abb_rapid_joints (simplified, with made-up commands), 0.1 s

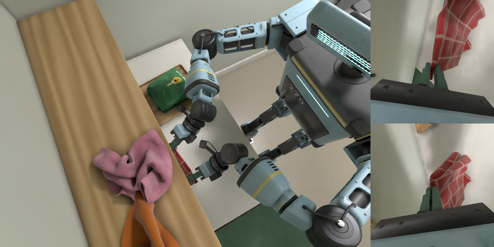R joints 95 30 -79 99 -141 70 154, 629 -87 224, 68 17 -71, -71 -8 -70, 3. L joints 121 19 -112 99 -131 68 12, 605 57 220, 70 1 -72, -71 -11 -69, 11. Torso joints 452. Base. Camera 670 116 1044, -15 -31 -94, -91 42 0
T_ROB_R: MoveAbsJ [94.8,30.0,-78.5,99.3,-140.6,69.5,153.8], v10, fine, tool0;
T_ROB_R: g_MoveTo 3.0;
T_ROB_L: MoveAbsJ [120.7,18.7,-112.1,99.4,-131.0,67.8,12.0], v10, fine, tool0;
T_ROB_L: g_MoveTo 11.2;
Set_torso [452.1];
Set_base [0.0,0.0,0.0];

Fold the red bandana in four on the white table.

T_ROB_R: MoveAbsJ [93.6,29.6,-78.6,97.9,-145.8,65.9,154.3], v80, fine, tool0;
T_ROB_R: g_MoveTo 0.0;
T_ROB_L: MoveAbsJ [119.9,18.3,-113.2,98.4,-136.8,67.6,14.2], v80, fine, tool0;
T_ROB_L: g_MoveTo 6.8;
Set_base [0.0,0.1,0.0];
